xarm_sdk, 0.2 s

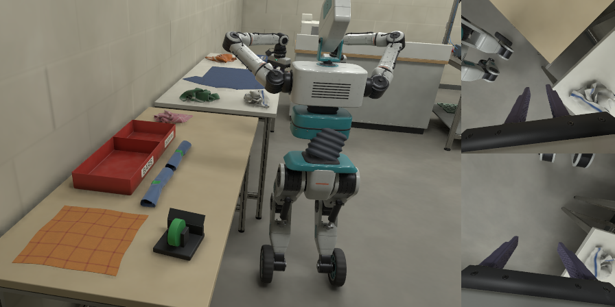R 506 -130 218, 24 0 -97, 0 100 0, 100. L 402 190 207, 8 0 -100, 70 71 6, 40. Base. Camera -1770 449 770, 91 -1 -42, 1 -100 5
right.set_servo_cartesian([506.1, -130.0, 218.1, 179.8, 14.0, 179.9])
right.set_gripper_position(666)
left.set_servo_cartesian([401.8, 190.0, 207.4, 176.5, 3.3, 134.9])
left.set_gripper_position(268)
base.move(0.0, 0.0, 0.0)

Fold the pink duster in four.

right.set_servo_cartesian([505.3, -130.0, 218.6, 179.8, 14.1, 179.9])
left.set_servo_cartesian([401.1, 190.0, 207.8, 176.4, 3.4, 134.9])
base.move(35.1, 0.0, 0.0)
